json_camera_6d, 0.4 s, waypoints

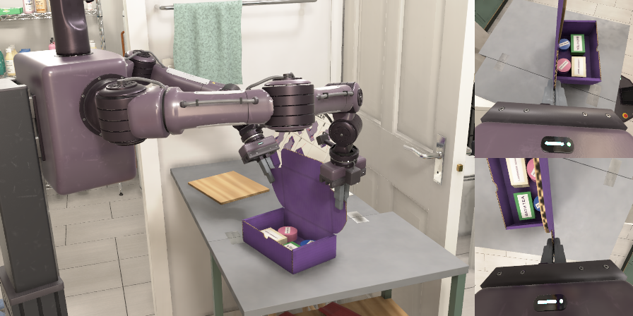R 261 114 1347, 4 88 47, 84 -29 47, 2. L 105 60 1588, 42 88 -21, -84 29 -47, 2. Base. Camera 716, -4 -95 -32
{"right": {"position": [0.261, 0.114, 1.347], "rotation": [-0.548, -0.374, 0.748, 0.835, -0.287, 0.469], "gripper": 0.002}, "left": {"position": [0.105, 0.060, 1.588], "rotation": [0.352, -0.375, -0.858, -0.836, 0.286, -0.468], "gripper": 0.002}, "base": [0.000, 0.000, 0.000]}

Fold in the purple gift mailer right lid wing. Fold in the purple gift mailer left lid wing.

{"right": {"position": [0.247, 0.118, 1.340], "rotation": [-0.421, -0.415, 0.806, 0.904, -0.261, 0.338], "gripper": 0.000}, "left": {"position": [0.093, 0.064, 1.579], "rotation": [0.442, -0.411, -0.797, -0.742, 0.332, -0.583], "gripper": 0.000}, "base": [0.000, 0.000, 0.000]}
